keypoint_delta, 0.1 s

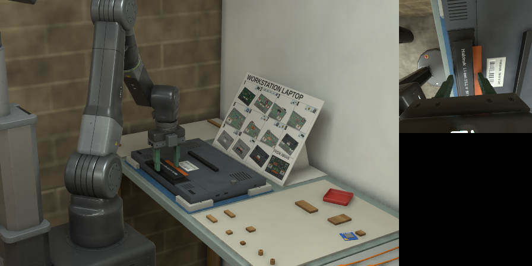R -99 769 1815, 0 100 0, 86 0 51, 57. Base. Camera 827, 0 34 94, 100 -1 0

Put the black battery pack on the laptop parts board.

R500504500 B500500500
